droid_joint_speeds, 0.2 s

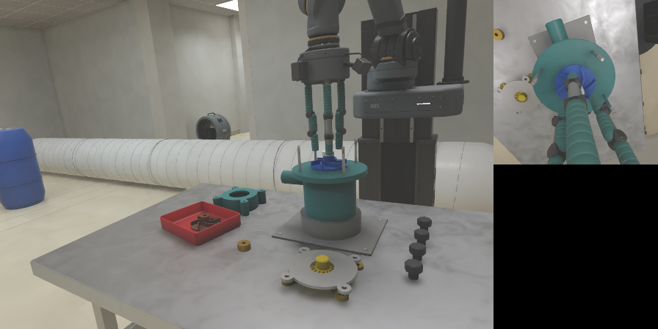R joints -15 31 22 116 -13 49 36, 521 -48 961, 0 0 -100, -91 -41 0, 44. Torso joints 777. Camera 1204 192 1104, -81 -54 -23, -54 84 -9

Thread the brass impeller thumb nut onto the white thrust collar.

[0.13, -0.14, -0.24, -0.35, -0.21, 0.70, -0.16, 0.65, 0.000]
